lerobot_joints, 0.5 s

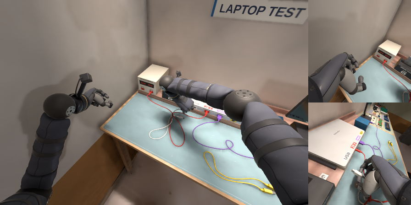R joints 84 7 -103 53 -110 105 -10, 637 -157 884, 28 -9 -96, -46 -88 -5, 0, tips 17 35 106, 19 55 108, 7 45 64, -11 42 56, -22 41 51. L joints 21 29 -5 130 27 -90 75, 537 213 1026, 38 -58 -72, -82 -57 1, 16, tips 17 -26 106, 17 -69 108, 6 -44 74, -10 -40 66, -21 -39 60. Torso joints 690. Base. Camera 133 3 1406, 72 2 -69, 3 -100 0
{"right_j1.pos": 83.5, "right_j2.pos": 6.6, "right_j3.pos": -103.0, "right_j4.pos": 52.7, "right_j5.pos": -109.8, "right_j6.pos": 105.2, "right_j7.pos": -9.9, "right_grip.pos": 0, "right_thumb_x.pos": 17.2, "right_thumb_y.pos": 35.1, "right_thumb_z.pos": 106.1, "right_index_x.pos": 19.0, "right_index_y.pos": 55.4, "right_index_z.pos": 107.7, "right_middle_x.pos": 6.5, "right_middle_y.pos": 45.2, "right_middle_z.pos": 63.5, "right_ring_x.pos": -10.5, "right_ring_y.pos": 42.3, "right_ring_z.pos": 56.5, "right_little_x.pos": -21.9, "right_little_y.pos": 41.4, "right_little_z.pos": 51.3, "left_j1.pos": 20.9, "left_j2.pos": 28.5, "left_j3.pos": -4.5, "left_j4.pos": 130.4, "left_j5.pos": 27.3, "left_j6.pos": -89.7, "left_j7.pos": 75.0, "left_grip.pos": 16, "left_thumb_x.pos": 17.0, "left_thumb_y.pos": -25.5, "left_thumb_z.pos": 105.9, "left_index_x.pos": 17.1, "left_index_y.pos": -68.8, "left_index_z.pos": 107.5, "left_middle_x.pos": 6.2, "left_middle_y.pos": -43.6, "left_middle_z.pos": 74.2, "left_ring_x.pos": -9.8, "left_ring_y.pos": -40.2, "left_ring_z.pos": 66.0, "left_little_x.pos": -21.1, "left_little_y.pos": -38.7, "left_little_z.pos": 60.0, "t1.pos": 690.4, "forward.pos": 0.0, "left.pos": 0.0, "turn_left.pos": 0.0}

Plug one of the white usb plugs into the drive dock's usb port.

{"right_j1.pos": 84.5, "right_j2.pos": 17.1, "right_j3.pos": -96.4, "right_j4.pos": 67.9, "right_j5.pos": -108.9, "right_j6.pos": 94.4, "right_j7.pos": -4.1, "right_grip.pos": 0, "right_thumb_x.pos": 18.1, "right_thumb_y.pos": 39.1, "right_thumb_z.pos": 104.7, "right_index_x.pos": 19.7, "right_index_y.pos": 51.4, "right_index_z.pos": 105.5, "right_middle_x.pos": 6.5, "right_middle_y.pos": 45.2, "right_middle_z.pos": 63.5, "right_ring_x.pos": -10.7, "right_ring_y.pos": 42.5, "right_ring_z.pos": 56.3, "right_little_x.pos": -21.2, "right_little_y.pos": 40.6, "right_little_z.pos": 51.9, "left_j1.pos": 20.9, "left_j2.pos": 28.5, "left_j3.pos": -4.6, "left_j4.pos": 130.5, "left_j5.pos": 27.2, "left_j6.pos": -89.7, "left_j7.pos": 75.0, "left_grip.pos": 17, "left_thumb_x.pos": 17.0, "left_thumb_y.pos": -25.5, "left_thumb_z.pos": 105.9, "left_index_x.pos": 17.3, "left_index_y.pos": -69.3, "left_index_z.pos": 107.5, "left_middle_x.pos": 6.2, "left_middle_y.pos": -43.6, "left_middle_z.pos": 73.4, "left_ring_x.pos": -9.9, "left_ring_y.pos": -40.1, "left_ring_z.pos": 65.7, "left_little_x.pos": -20.9, "left_little_y.pos": -38.8, "left_little_z.pos": 60.0, "t1.pos": 690.4, "forward.pos": 0.0, "left.pos": 0.0, "turn_left.pos": 0.0}
